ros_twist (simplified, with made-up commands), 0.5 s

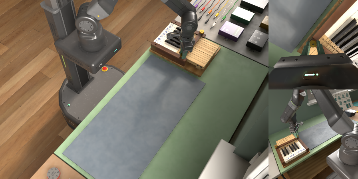R 525 198 92, 0 0 -100, -71 70 0, 23. Base. Camera 918 -766 1258, -33 45 -83, 81 59 -1

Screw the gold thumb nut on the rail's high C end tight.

twist: {linear: {x: -0.001, y: 0.000, z: 0.000}, angular: {x: 0.00, y: 0.00, z: 0.22}}
gripper: {position: 0.034}
cmd_vel: {linear: {x: 0.000, y: 0.000}, angular: {z: 0.000}}
